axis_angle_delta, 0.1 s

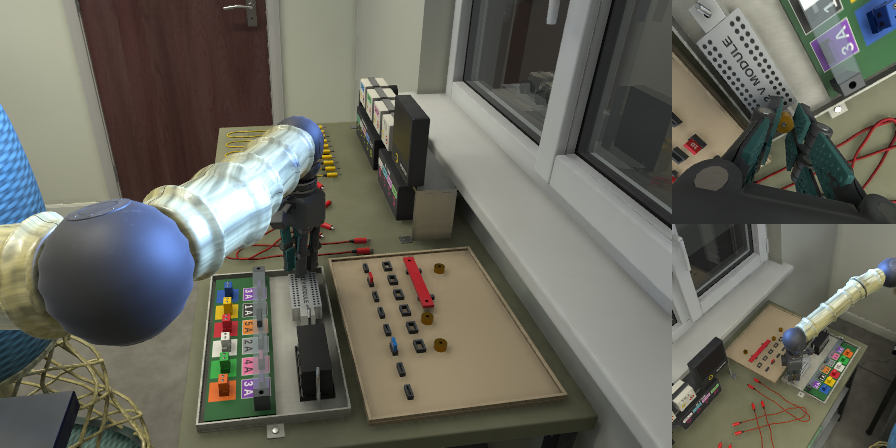R 596 186 52, -1 0 -100, -86 52 1, 16. Base. Camera 804 -604 620, -15 84 -51, 98 18 0

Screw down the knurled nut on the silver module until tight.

position: 0.0 0.0 0.0; rotation: 0.00 0.00 -1.00 23.0; gripper: 0.0
base: 0.0 0.0 0.0
